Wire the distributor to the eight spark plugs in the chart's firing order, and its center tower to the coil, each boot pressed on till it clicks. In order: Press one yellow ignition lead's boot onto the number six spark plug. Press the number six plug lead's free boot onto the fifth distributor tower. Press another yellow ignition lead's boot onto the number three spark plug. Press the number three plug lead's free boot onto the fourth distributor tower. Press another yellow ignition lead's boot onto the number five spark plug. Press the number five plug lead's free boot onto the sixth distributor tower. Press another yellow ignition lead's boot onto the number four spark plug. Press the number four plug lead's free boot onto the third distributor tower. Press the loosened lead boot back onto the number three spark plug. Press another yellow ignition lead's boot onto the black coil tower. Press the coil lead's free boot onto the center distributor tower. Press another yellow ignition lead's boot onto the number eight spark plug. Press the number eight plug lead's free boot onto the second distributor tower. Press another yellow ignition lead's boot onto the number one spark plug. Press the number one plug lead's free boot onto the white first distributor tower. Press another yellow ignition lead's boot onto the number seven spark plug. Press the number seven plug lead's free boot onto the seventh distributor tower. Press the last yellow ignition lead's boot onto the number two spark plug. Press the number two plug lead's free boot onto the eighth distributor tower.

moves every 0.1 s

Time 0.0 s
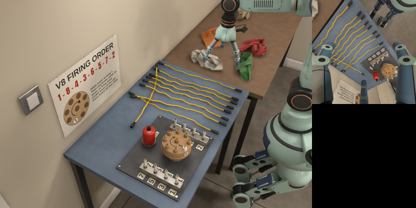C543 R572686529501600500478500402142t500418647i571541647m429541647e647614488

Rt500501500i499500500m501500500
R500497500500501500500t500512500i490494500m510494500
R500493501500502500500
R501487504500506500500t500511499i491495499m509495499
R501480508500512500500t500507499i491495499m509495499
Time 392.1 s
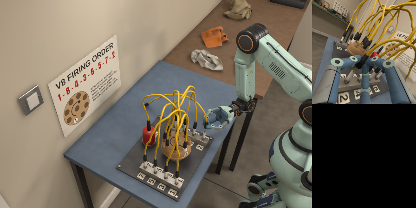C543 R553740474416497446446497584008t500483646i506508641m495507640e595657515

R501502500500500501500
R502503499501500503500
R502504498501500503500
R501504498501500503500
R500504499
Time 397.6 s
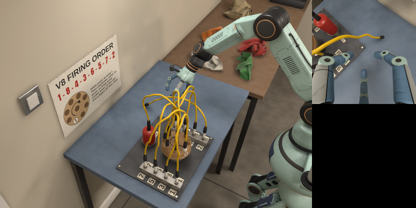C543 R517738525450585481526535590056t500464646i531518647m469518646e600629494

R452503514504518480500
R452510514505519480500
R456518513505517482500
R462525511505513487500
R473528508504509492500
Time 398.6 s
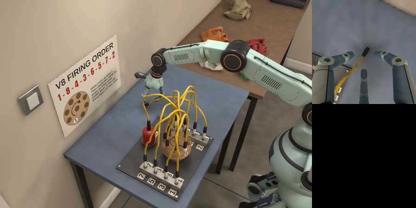C543 R490754534478598501561513578056t500464646i531518647m469518646e575664494

hold
hold
hold
hold
R500502502500505498500t500510500i496497500m504498500
R500505503501510496500
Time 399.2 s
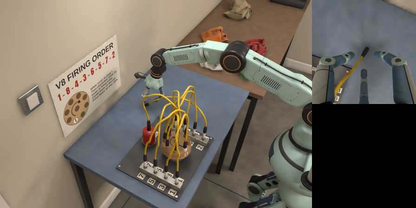C543 R490754535480598502565512575051t500469646i530517647m471517646e575665494

R500509504501514495500t500504500i496497500
R499511504501515495500t500503500i495498500m504498500
R498514502501510496500i495498500m504498500
R496516500500504498500i496498500m504498500
R496516499t500502500i496498499m503498499
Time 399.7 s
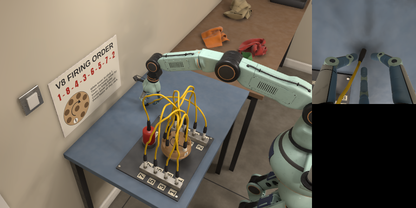C543 R489762536488599506578506562038t500474646i523514647m476514646e571676493

R495515498t500508497i490494495m510494496
R496511498t500502500i496497499m503498499
R497507499t500506498i492495497m508495497
R499503500t500495502i505503503m496502503
hold
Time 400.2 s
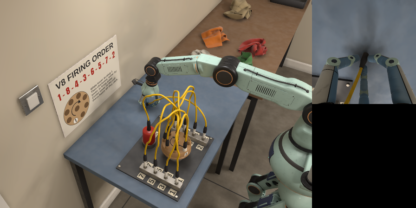C543 R488766535488599506578506562027t500477645i518510645m482511645e570682493

R500500500t500495502
hold
Rm499501500
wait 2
R500500500498505502500t500506500i495497500m505497500
R500500501496508504500
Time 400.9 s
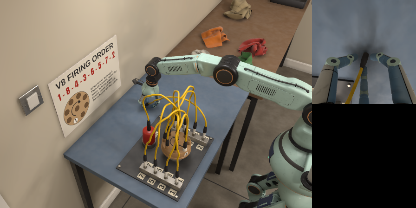C543 R488766535487599505580508560034t500475647i522513647m478513647e570681493

R500499501497505503500t500506500
Rt500506500i495497500m505497500
R500500500t500505500i495497500m505497500
Rt500506500i495497500m505497500
Rt500506500i495497500m505497500
